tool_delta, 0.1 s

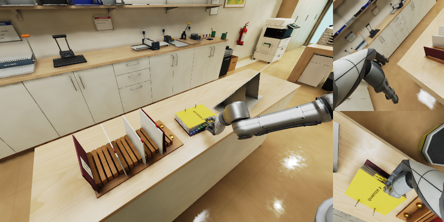R 225 521 571, -44 37 82, 18 93 -33, 0, tips 17 41 133, 18 60 135, 7 49 68, -11 47 61. L -574 209 158, 0 100 0, 25 0 -97, 104, tips 9 10 133, 25 -112 135, 6 -113 135, -11 -113 131. Base. Head -14 38. Camera 586, 0 62 79, 100 0 0

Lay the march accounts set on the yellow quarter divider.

R495493476499501501500t500500500i499501501m500498504r500499504 L500500500 B500500500
